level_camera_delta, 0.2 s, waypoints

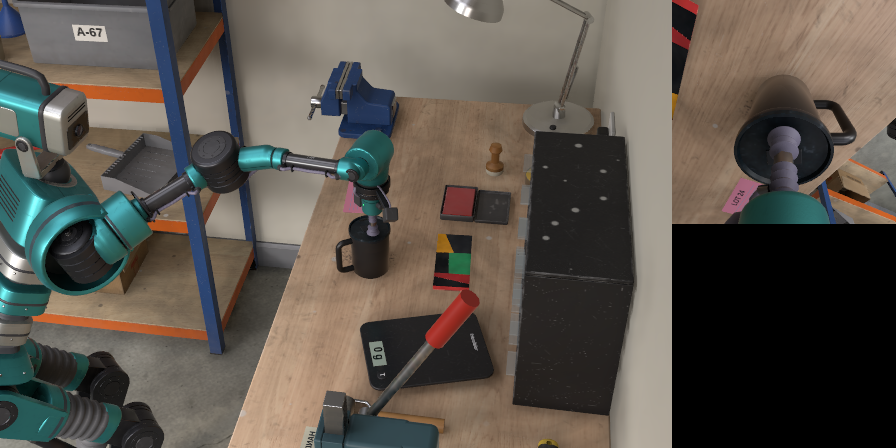R 15 1147 1447, 0 100 0, -83 0 -55, 0. Camera 2134, -3 61 79, 100 5 0

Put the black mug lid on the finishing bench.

R500505500
